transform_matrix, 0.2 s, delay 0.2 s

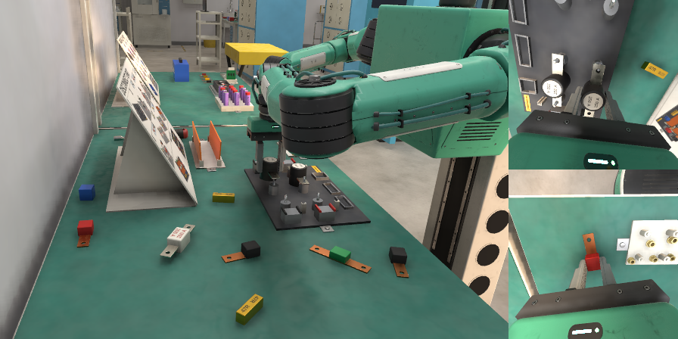R 297 -471 822, -1 0 -100, -16 99 0, 25. L 422 -76 857, 0 -1 -100, 100 0 0, 41. Base. Camera 693 830 1229, -23 -90 -38, -97 23 4
right matrix: -0.986 -0.164 -0.009 0.297 -0.164 0.986 0.002 -0.471 0.009 0.004 -1.000 0.822; gripper: 0.025
left matrix: -0.003 1.000 0.004 0.422 1.000 0.003 -0.005 -0.076 -0.005 0.004 -1.000 0.857; gripper: 0.041
base: 0.000 0.000 0.000

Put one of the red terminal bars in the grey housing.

right matrix: -0.986 -0.164 -0.010 0.297 -0.164 0.986 0.003 -0.470 0.010 0.005 -1.000 0.822; gripper: 0.000
left matrix: 0.006 1.000 0.003 0.423 1.000 -0.006 0.004 -0.076 0.004 0.003 -1.000 0.849; gripper: 0.031
